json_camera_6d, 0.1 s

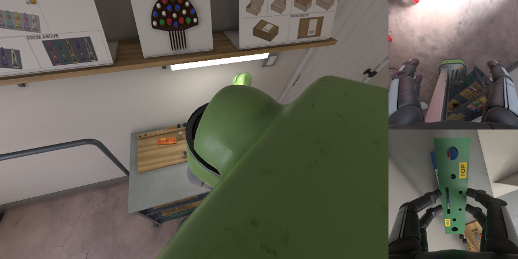R 245 -90 924, 0 63 78, -21 76 -61, 43, tips 18 -28 146, 18 31 146, -18 31 146, -18 -28 146. L -299 815 124, 1 62 79, -82 -45 36, 126, tips 18 74 147, 18 -74 147, -18 -74 147, -18 74 147. Base. Head -60 52. Camera 1661, 0 -62 -79
{"right": {"position": [0.245, -0.090, 0.924], "rotation": [0.979, 0.161, -0.128, -0.206, 0.761, -0.615], "gripper": 0.043, "thumb": [0.018, -0.028, 0.146], "index": [0.018, 0.031, 0.146], "middle": [-0.018, 0.031, 0.146], "ring": [-0.018, -0.028, 0.146]}, "left": {"position": [-0.299, 0.815, 0.124], "rotation": [-0.576, 0.646, -0.502, -0.818, -0.450, 0.359], "gripper": 0.126, "thumb": [0.018, 0.074, 0.147], "index": [0.018, -0.074, 0.147], "middle": [-0.018, -0.074, 0.147], "ring": [-0.018, 0.074, 0.147]}, "base": [0.000, 0.000, 0.000], "head": [-1.049, 0.901]}

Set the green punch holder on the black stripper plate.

{"right": {"position": [0.253, -0.083, 0.948], "rotation": [0.992, 0.096, -0.083, -0.127, 0.783, -0.609], "gripper": 0.028, "thumb": [0.018, -0.003, 0.136], "index": [0.018, -0.008, 0.130], "middle": [-0.018, -0.008, 0.130], "ring": [-0.018, 0.010, 0.130]}, "left": {"position": [-0.299, 0.816, 0.124], "rotation": [-0.575, 0.646, -0.501, -0.818, -0.450, 0.359], "gripper": 0.126, "thumb": [0.018, 0.074, 0.147], "index": [0.018, -0.074, 0.147], "middle": [-0.018, -0.074, 0.147], "ring": [-0.018, 0.074, 0.147]}, "base": [0.000, 0.000, -0.001], "head": [-1.051, 0.901]}
